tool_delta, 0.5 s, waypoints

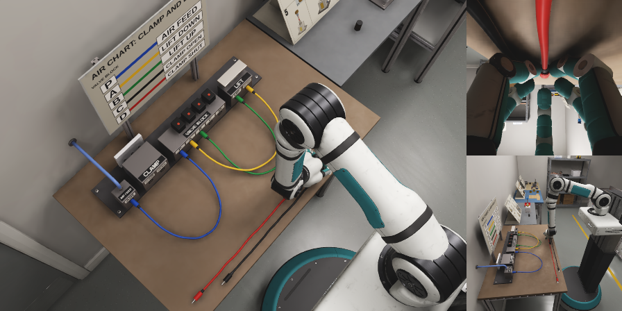R 267 1391 549, 48 70 53, -6 -58 82, 24, tips 0 -19 146, 20 -5 146, 12 17 147, -12 17 146, -19 -6 146. Base. Camera 2264, 0 93 38, 100 0 0

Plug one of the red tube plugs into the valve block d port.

R499502499500500500479t500510496i487502495m491487494r508488495l515505494 B500500500
